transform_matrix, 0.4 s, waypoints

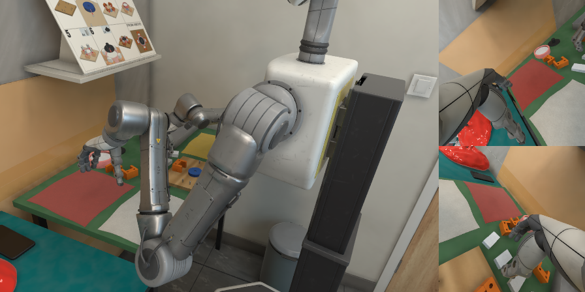R 565 -61 85, 0 0 -100, 79 62 0, 65, tips 12 10 134, 26 91 135, 7 92 135, -11 43 72. L 487 263 196, 0 0 -100, -100 0 0, 104, tips 9 10 133, 25 -112 135, 6 -113 135, -11 -113 131. Base. Camera -118 771 696, 40 -79 -46, -86 -50 10
right matrix: -0.615 0.788 0.001 0.565 0.788 0.615 0.000 -0.061 -0.001 0.000 -1.000 0.085; gripper: 0.065; thumb: 0.012 0.010 0.134; index: 0.026 0.091 0.135; middle: 0.007 0.092 0.135; ring: -0.011 0.043 0.072
left matrix: 0.000 -1.000 -0.002 0.487 -1.000 0.000 0.001 0.263 -0.001 0.002 -1.000 0.196; gripper: 0.104; thumb: 0.009 0.010 0.133; index: 0.025 -0.112 0.135; middle: 0.006 -0.113 0.135; ring: -0.011 -0.113 0.131
base: 0.000 0.000 0.000

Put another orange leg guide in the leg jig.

right matrix: -0.904 0.428 -0.004 0.613 0.428 0.904 -0.002 -0.008 0.003 -0.004 -1.000 0.083; thumb: 0.012 0.011 0.134; middle: 0.007 0.091 0.135
left matrix: 0.000 -1.000 -0.001 0.487 -1.000 0.000 0.000 0.263 0.000 0.001 -1.000 0.196
